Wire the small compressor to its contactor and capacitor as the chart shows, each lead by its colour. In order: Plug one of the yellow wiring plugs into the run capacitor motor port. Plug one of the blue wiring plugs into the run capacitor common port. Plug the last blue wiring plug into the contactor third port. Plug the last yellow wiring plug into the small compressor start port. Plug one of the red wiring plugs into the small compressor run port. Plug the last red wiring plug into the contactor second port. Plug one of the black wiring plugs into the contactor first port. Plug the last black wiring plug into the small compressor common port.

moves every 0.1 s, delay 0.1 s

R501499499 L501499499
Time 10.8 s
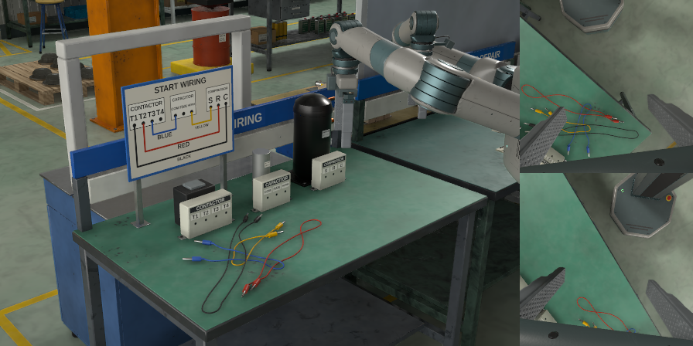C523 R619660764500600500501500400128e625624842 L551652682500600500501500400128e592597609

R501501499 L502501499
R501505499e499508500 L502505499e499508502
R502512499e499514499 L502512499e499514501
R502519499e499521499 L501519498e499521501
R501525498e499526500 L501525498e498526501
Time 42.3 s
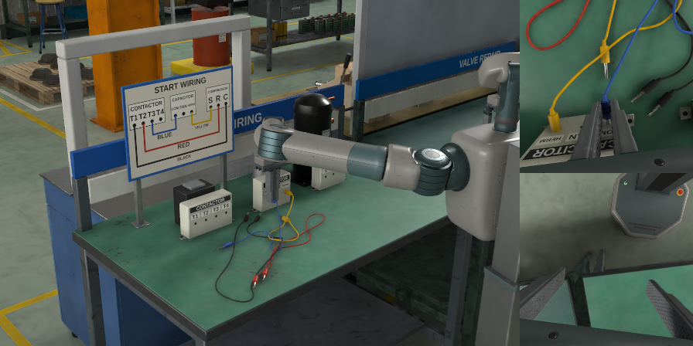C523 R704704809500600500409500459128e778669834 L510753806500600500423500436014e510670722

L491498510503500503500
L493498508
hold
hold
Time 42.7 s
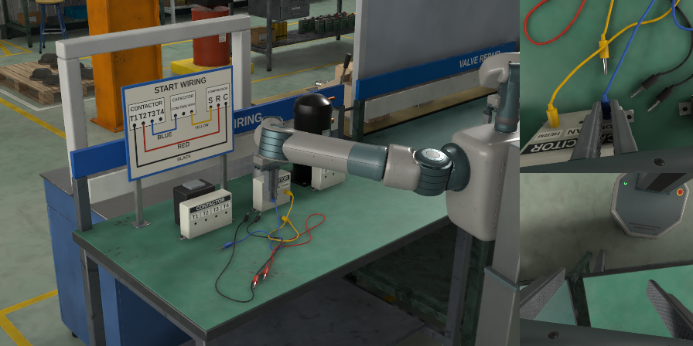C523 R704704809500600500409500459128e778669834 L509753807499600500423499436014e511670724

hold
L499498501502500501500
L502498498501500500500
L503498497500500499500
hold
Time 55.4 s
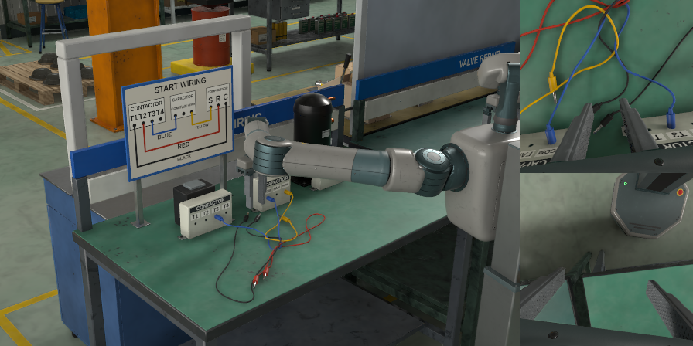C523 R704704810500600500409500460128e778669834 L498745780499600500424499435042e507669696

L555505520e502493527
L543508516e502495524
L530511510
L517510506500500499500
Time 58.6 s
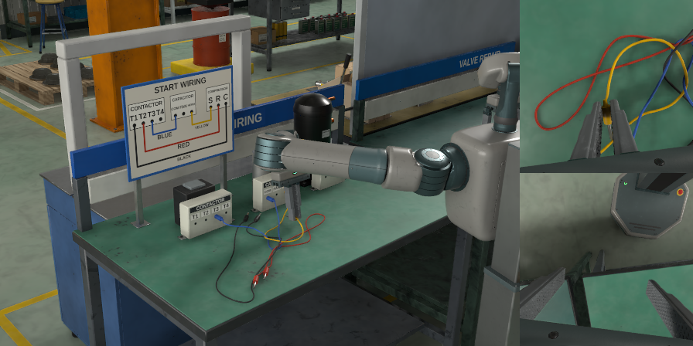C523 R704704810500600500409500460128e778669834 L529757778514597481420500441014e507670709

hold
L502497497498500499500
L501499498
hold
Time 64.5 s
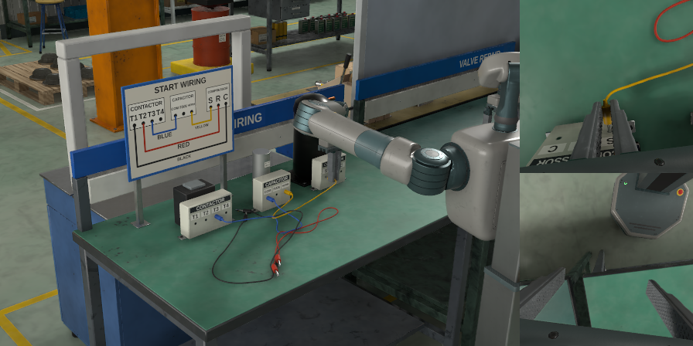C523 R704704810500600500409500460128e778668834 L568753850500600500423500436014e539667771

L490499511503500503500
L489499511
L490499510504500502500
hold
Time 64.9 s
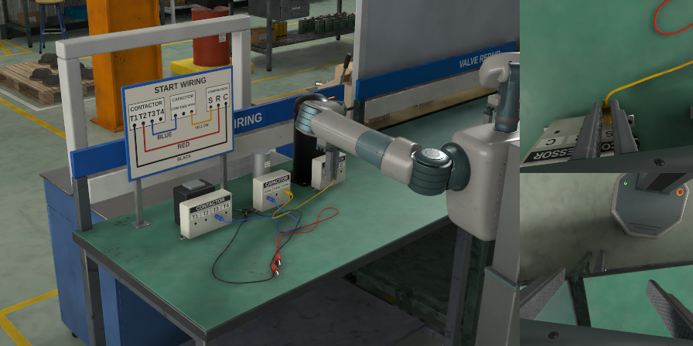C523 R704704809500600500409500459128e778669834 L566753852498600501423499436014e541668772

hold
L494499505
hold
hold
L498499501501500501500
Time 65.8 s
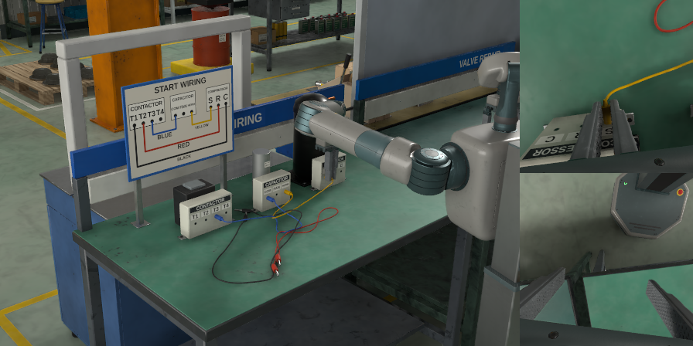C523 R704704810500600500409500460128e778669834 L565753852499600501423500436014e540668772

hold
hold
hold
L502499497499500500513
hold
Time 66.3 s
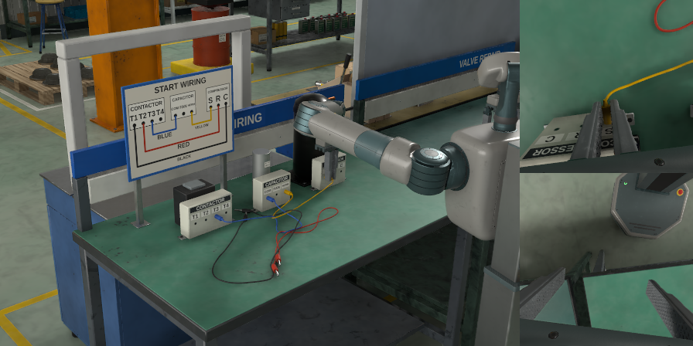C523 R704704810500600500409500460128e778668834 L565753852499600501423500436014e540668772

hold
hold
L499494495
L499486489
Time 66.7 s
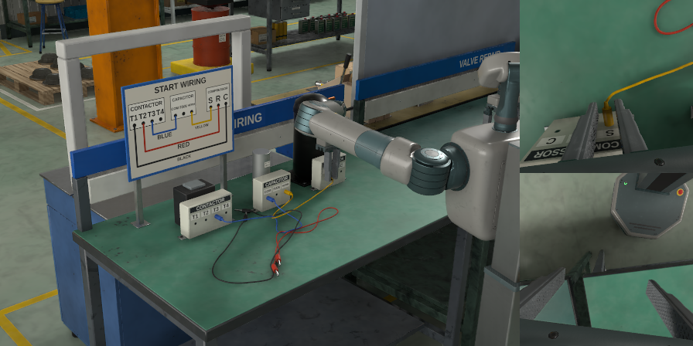C523 R704704810500600500409500460128e778668834 L566753852499600500423500436027e540668772

L496478475500498500500e485483480
L490477457500493500500e475478467
L482482442500487500515
L477490432500482499500
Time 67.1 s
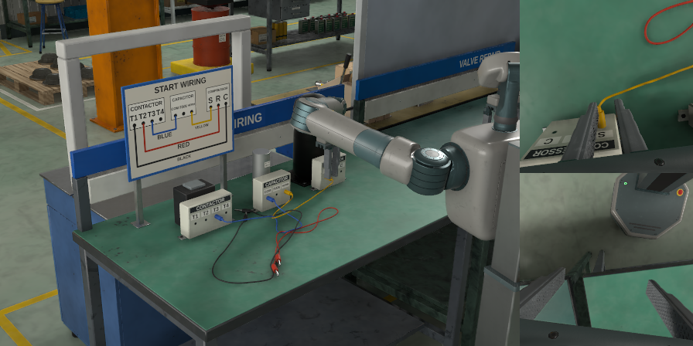C523 R704704810500600500409500459128e778668834 L565748845499600500425500434027e536663766

L473495428500476499500
L472499427499472499500
L472499427499467500500e468496436
L472500427499464500500e472497435
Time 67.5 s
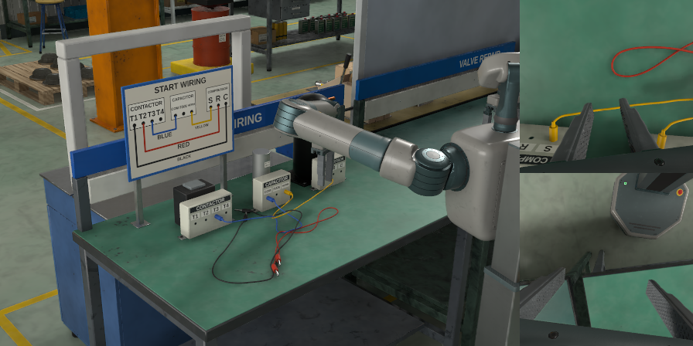C523 R704704810500600500409500460128e778669834 L556745822499600501444501417042e522659746

L472499427499461500500e475499432
L472499427499459499500e478504429
L472500427499457499500e481510427
L472500427499456500500e485512425
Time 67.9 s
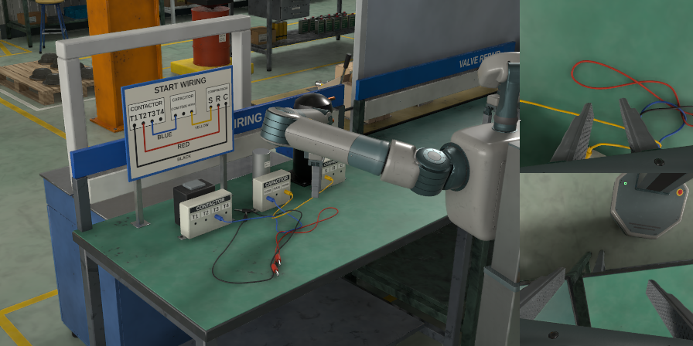C523 R704704810500600500409500460128e778669834 L546745798499600501484501401042e512658722

L473500427499455500500e489516422
L473500428499455500500e494520421
L473499428499455500500e499526421
L473499428499455500500e504531418
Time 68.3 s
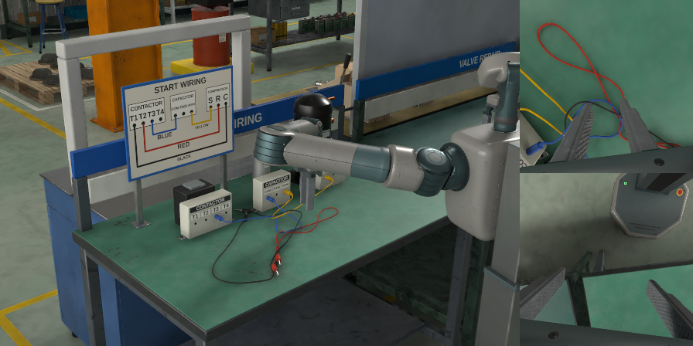C523 R704704810500600500409500459128e778669834 L536745774500600500536501407042e507664695

L473499428499456500500
L473500428499458500500
L472500428499461500500
L472500428499463500500
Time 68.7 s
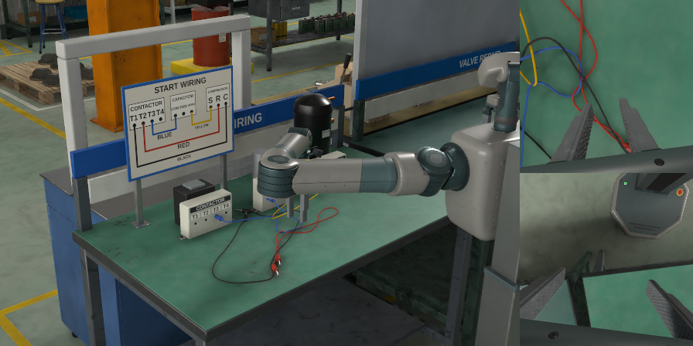C523 R704704809500600500409500459128e778669834 L526745750500600500578500437042e510676666

L472499428499466500500e533551433
L473499428499470501500e536545440
L475502432499475500500e536531447
L477504438499480501500e534515454
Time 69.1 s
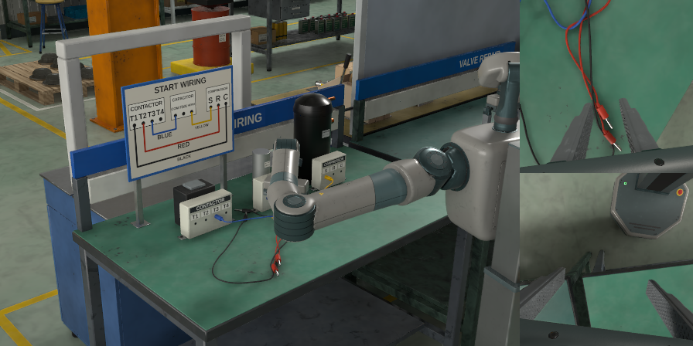C523 R704704809500600500409500460128e778669834 L516745723501600501597500477042e524696637

L481507450499486501500e528500463
L486510465499492501500e520495474
L492510479499496501500e512494484
L496507490
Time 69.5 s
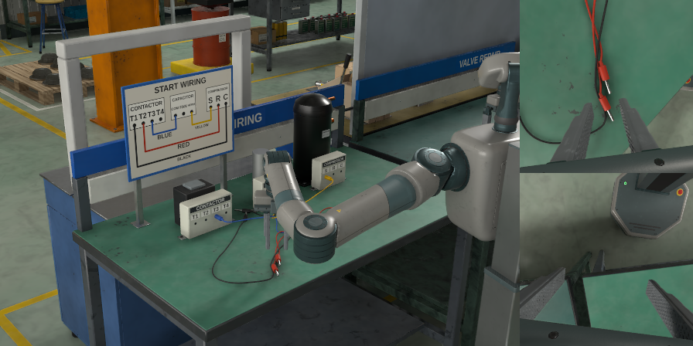C523 R704704809500600500409500460128e778669834 L510748708500600501600500492042e531696627

hold
hold
L501499499
hold
hold
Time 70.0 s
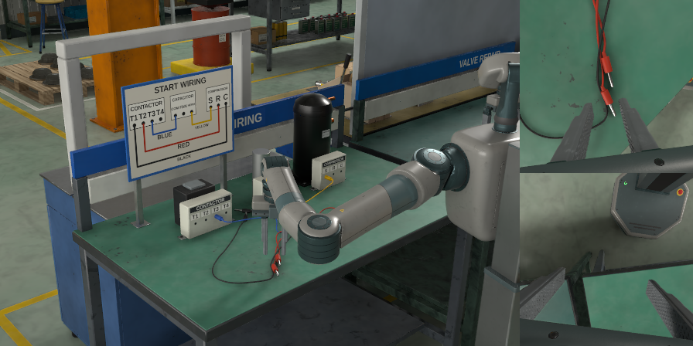C523 R704704809500600500409500459128e778669834 L508750706500600500600500494042e532696625

hold
hold
L502499500
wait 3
L501508500500500500490
L501519501
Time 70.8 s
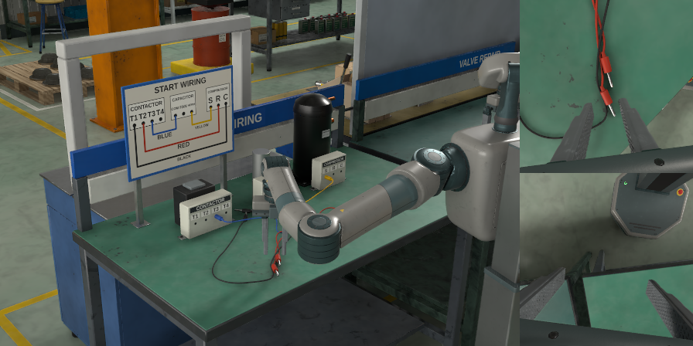C523 R704704809500600500409500459128e778669834 L509750706500600500600500494042e532696625

L501528501
L501530500500499500500e501502499
L501526500e500503501
L501521499
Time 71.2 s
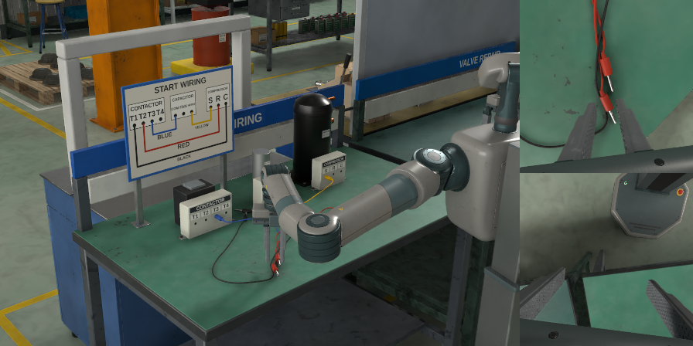C523 R704704809500600500409500460128e778669834 L509758706500600500600500494032e532695625

L501512499
L501505499
hold
hold
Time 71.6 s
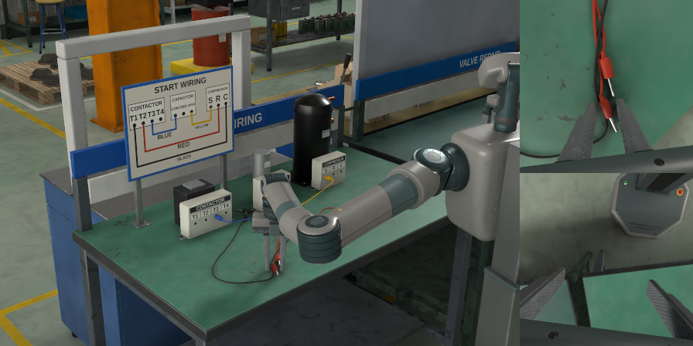C523 R704704809500600500409500460128e778669834 L509764706500600500600500495032e533696625

L501499500500500500468
hold
hold
L501499499
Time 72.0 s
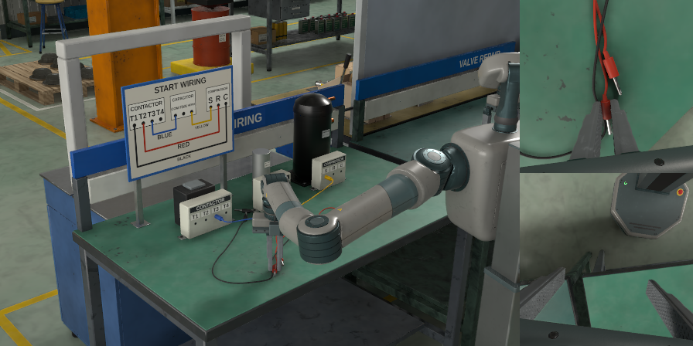C523 R704704809500600500409500460128e778669834 L509764706500600500600500495014e532696625

hold
hold
L505491508500501500500
L509483518500503500500
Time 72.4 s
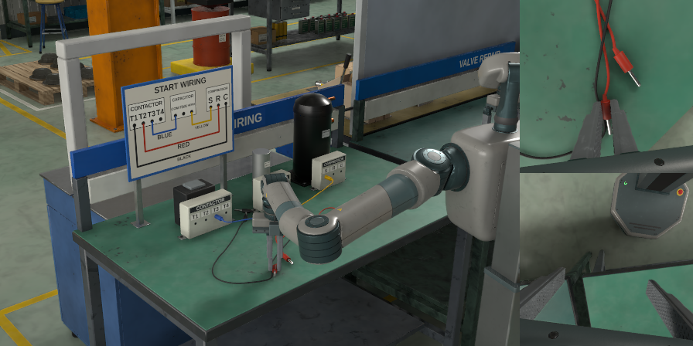C523 R704704809500600500409500460128e778669834 L509764706500600500600500495014e533696625

L516472533500507500500
L522466544500512500500
L527466553500518500500
L531470557500523500500
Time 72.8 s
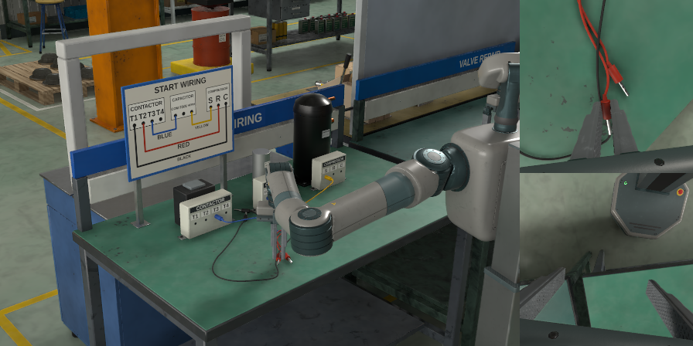C523 R704704809500600500409500460128e778669834 L513756715500600500599500488014e527692632

L534478560500527500500
L537486562501531499500
L538492563501534499500
L539495563501536499500e475472576
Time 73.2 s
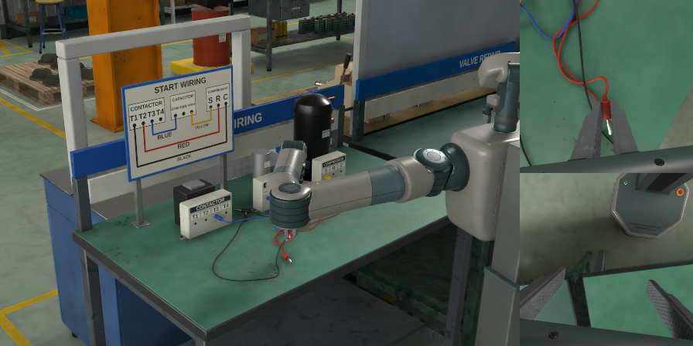C523 R704704810500600500409500460128e778669834 L524748735499600499591500459014e515683652

L539497563501538500500e480470580
L539498563501540500500
L538498563501542500500
L538497563500543499500
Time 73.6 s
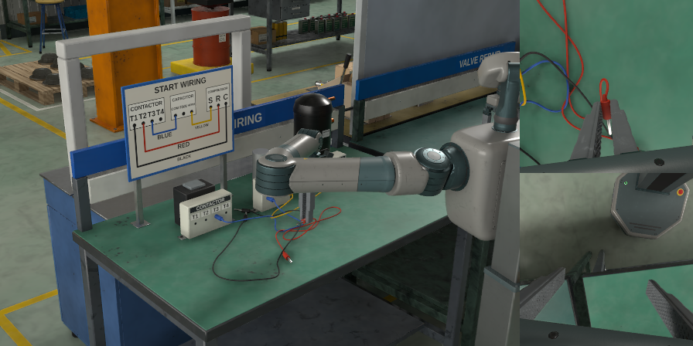C523 R704704810500600500409500460128e778669834 L539747760499600499560500420014e507671685

L538497564500543499500
L538498564501543500500
L539498563501542500500e512486579
L539498563501542500500e517488577
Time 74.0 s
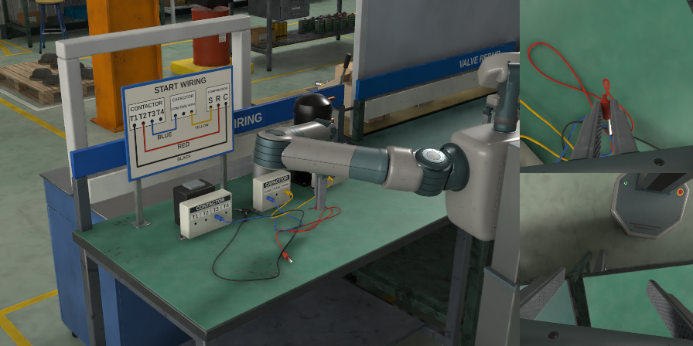C523 R704704810500600500409500460128e778669834 L550747779500600499519499402014e507667707

L538498563501540500500e522491576
L538498563501539500500e525495572
L538498563501537500500e529498570
L538498563501535499500e533500568
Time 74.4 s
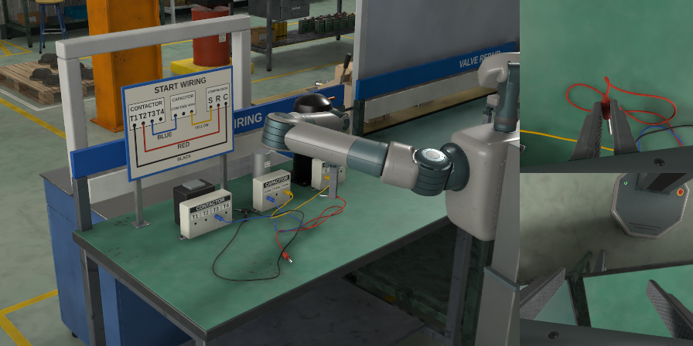C523 R704704810500600500409500460128e778668834 L563746801499600499471499404014e515663733

L538498563501531500500
L537498564501528500500
L532501565501524500500
L523506566501520500500
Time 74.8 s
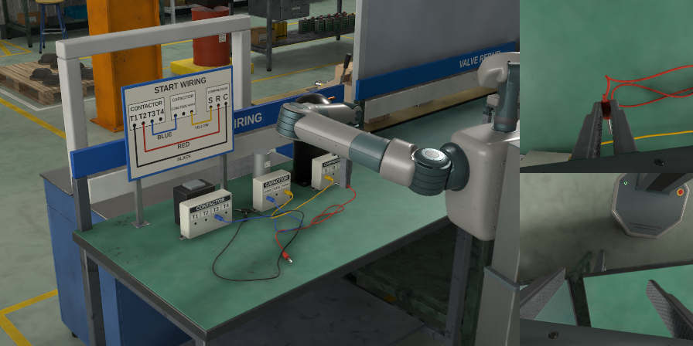C523 R704704810500600500409500460128e778668834 L576746822499600499437499422014e527663755

L508511562501513500500
L495516555502507500500e531517536
L486516542502503500500
L484513529
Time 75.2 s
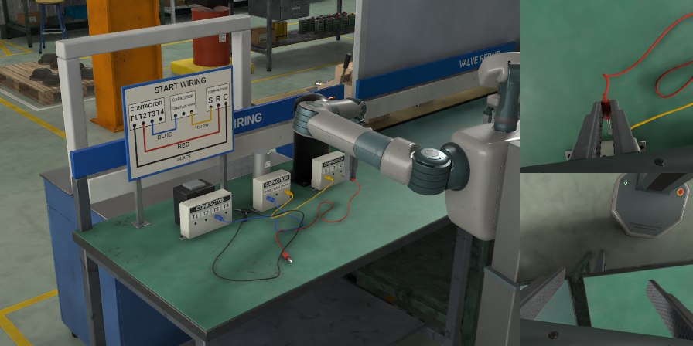C523 R704704810500600500409500459128e778668834 L582749844500600499424499435014e540668772

L487508515
hold
hold
hold
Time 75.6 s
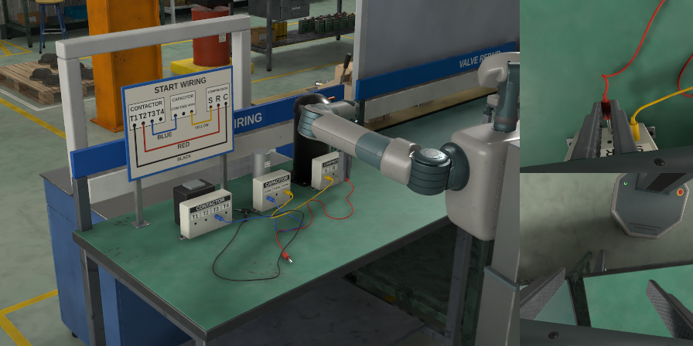C523 R704704810500600500409500459128e778668834 L578753852500600500423500436014e543671775

hold
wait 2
L498499498
hold
hold
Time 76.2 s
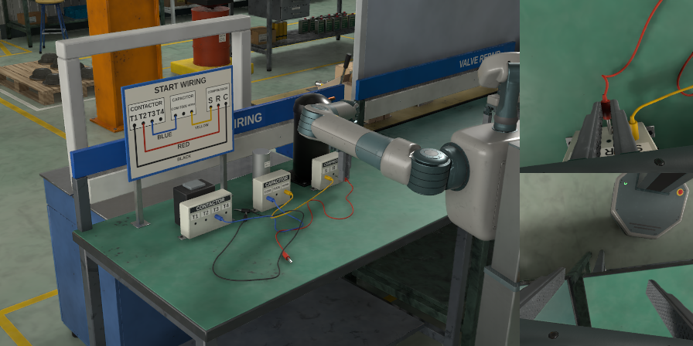C523 R704704810500600500409500460128e778668834 L578753852499600500423500436014e543671775

hold
L500499498
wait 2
L500498503
L499498507
L498499508
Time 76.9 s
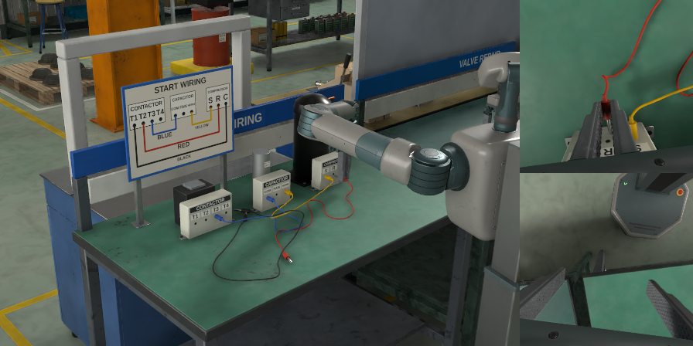C523 R704704810500600500409500460128e778668834 L578753852500600500423500436014e544672776

L496499507
L495499505
L495499504
L496499502
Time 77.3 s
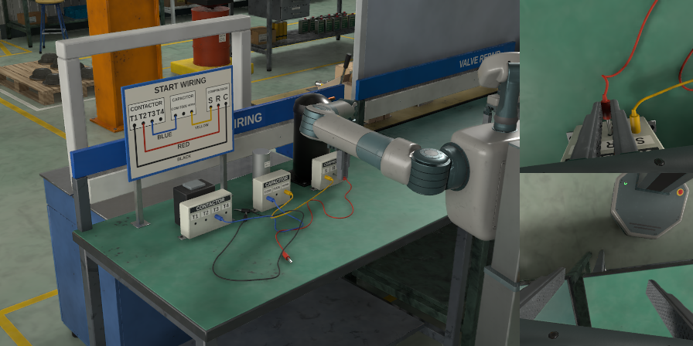C523 R704704810500600500409500460128e778668834 L577753855500600500423500436014e545672777

hold
hold
L499499499
hold
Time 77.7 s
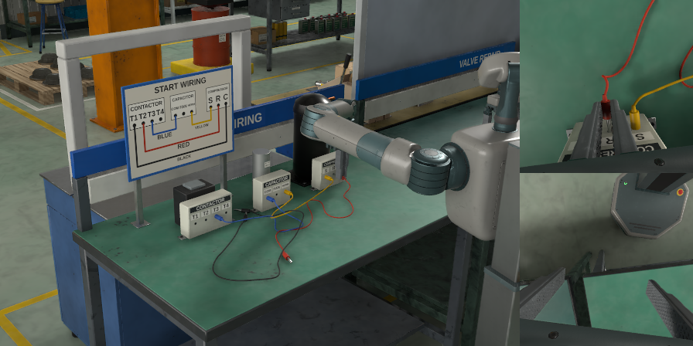C523 R704704810500600500409500460128e778668834 L576753856500600500423500436014e545672777

hold
L497499502
L494499505
L491499509501500501500
L489499510
L488499511503500502500
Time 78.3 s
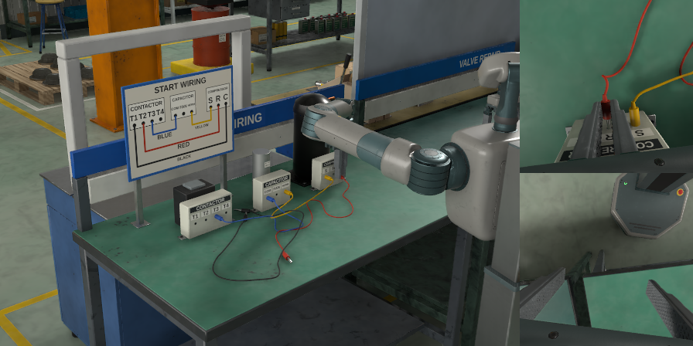C523 R704704810500600500409500459128e778668834 L575753858500600500423500436014e546673778

L489499510503499502500
L489499510
L490499509503499503500
L492499507
